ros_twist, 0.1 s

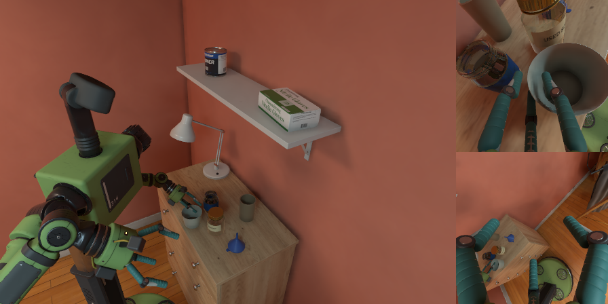R 416 -255 518, 73 34 -60, 42 -91 -1, 102. L 247 358 60, 83 -7 -55, 0 -99 11, 36. Camera 637 -607 1071, -20 81 -55, 97 25 2

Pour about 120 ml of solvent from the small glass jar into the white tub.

right_twist: {linear: {x: 0.000, y: 0.000, z: 0.000}, angular: {x: 0.00, y: 0.00, z: 0.00}}
right_gripper: {position: 0.102}
left_twist: {linear: {x: -0.017, y: 0.006, z: 0.066}, angular: {x: 0.05, y: 0.01, z: -0.05}}
left_gripper: {position: 0.036}
